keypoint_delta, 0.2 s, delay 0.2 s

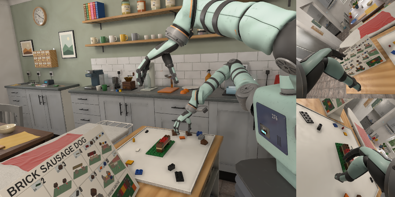R 165 434 1063, 2 100 0, -98 1 -21, 47, tips 13 9 104, 20 69 105, 5 69 105. L 24 85 591, 0 100 0, 100 0 -3, 81, tips 13 10 103, 18 -89 104, 3 -90 105. Base. Camera 1385, -1 22 98, 100 6 0

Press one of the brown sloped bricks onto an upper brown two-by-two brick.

R572508523485501522512500481t500500500i500500500m500499500 L500500500 B500500500
